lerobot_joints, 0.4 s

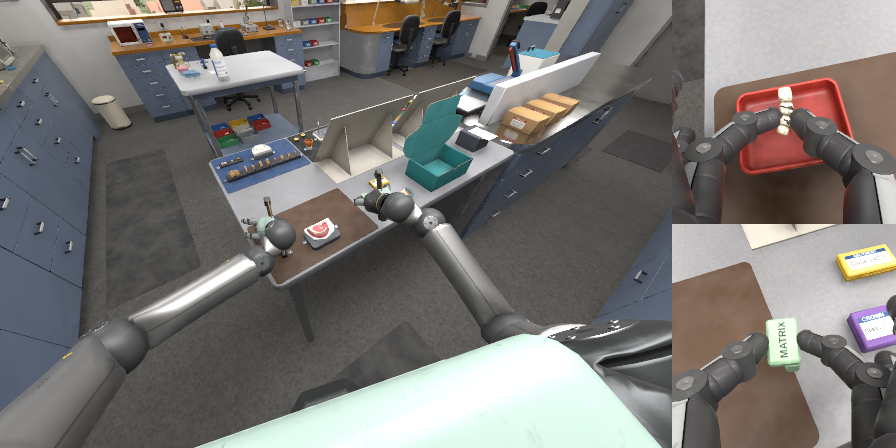R joints 10 29 -8 113 -28 -60 140, 662 -282 974, 82 -1 -57, 0 -100 3, 18, tips 0 -20 145, 23 78 145, 0 16 146, -23 78 145. L joints 47 20 -75 92 23 -82 140, 681 63 918, 77 20 -60, 11 -98 -18, 3, tips 0 13 144, 23 -77 146, 0 -8 145, -23 -77 146. Torso joints 770. Base. Camera 130 -22 1498, 63 -18 -75, -27 -96 0
{"right_j1.pos": 10.4, "right_j2.pos": 29.4, "right_j3.pos": -7.8, "right_j4.pos": 113.1, "right_j5.pos": -28.0, "right_j6.pos": -59.8, "right_j7.pos": 140.1, "right_grip.pos": 14, "right_thumb_x.pos": 0.0, "right_thumb_y.pos": -19.6, "right_thumb_z.pos": 144.6, "right_index_x.pos": 23.0, "right_index_y.pos": 77.7, "right_index_z.pos": 145.1, "right_middle_x.pos": 0.0, "right_middle_y.pos": 16.3, "right_middle_z.pos": 146.1, "right_ring_x.pos": -23.0, "right_ring_y.pos": 78.2, "right_ring_z.pos": 145.3, "left_j1.pos": 46.5, "left_j2.pos": 20.0, "left_j3.pos": -75.1, "left_j4.pos": 92.2, "left_j5.pos": 22.5, "left_j6.pos": -81.9, "left_j7.pos": 140.0, "left_grip.pos": 3, "left_thumb_x.pos": 0.0, "left_thumb_y.pos": 12.6, "left_thumb_z.pos": 143.7, "left_index_x.pos": 23.0, "left_index_y.pos": -77.0, "left_index_z.pos": 145.7, "left_middle_x.pos": 0.0, "left_middle_y.pos": -8.3, "left_middle_z.pos": 145.1, "left_ring_x.pos": -23.0, "left_ring_y.pos": -77.0, "left_ring_z.pos": 145.7, "t1.pos": 770.1, "forward.pos": 0.0, "left.pos": 0.0, "turn_left.pos": 0.0}

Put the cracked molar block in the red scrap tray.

{"right_j1.pos": 10.4, "right_j2.pos": 29.4, "right_j3.pos": -7.8, "right_j4.pos": 113.1, "right_j5.pos": -28.0, "right_j6.pos": -59.8, "right_j7.pos": 140.1, "right_grip.pos": 2, "right_thumb_x.pos": 0.0, "right_thumb_y.pos": -9.2, "right_thumb_z.pos": 141.2, "right_index_x.pos": 23.0, "right_index_y.pos": 77.8, "right_index_z.pos": 145.5, "right_middle_x.pos": 0.0, "right_middle_y.pos": 0.2, "right_middle_z.pos": 140.0, "right_ring_x.pos": -23.0, "right_ring_y.pos": 77.8, "right_ring_z.pos": 145.5, "left_j1.pos": 46.2, "left_j2.pos": 19.6, "left_j3.pos": -75.9, "left_j4.pos": 90.7, "left_j5.pos": 23.1, "left_j6.pos": -80.7, "left_j7.pos": 140.5, "left_grip.pos": 0, "left_thumb_x.pos": 0.0, "left_thumb_y.pos": 1.5, "left_thumb_z.pos": 138.9, "left_index_x.pos": 23.0, "left_index_y.pos": -76.9, "left_index_z.pos": 145.7, "left_middle_x.pos": 0.0, "left_middle_y.pos": 8.8, "left_middle_z.pos": 136.8, "left_ring_x.pos": -23.0, "left_ring_y.pos": -76.9, "left_ring_z.pos": 145.7, "t1.pos": 770.0, "forward.pos": 0.0, "left.pos": 0.0, "turn_left.pos": 0.0}
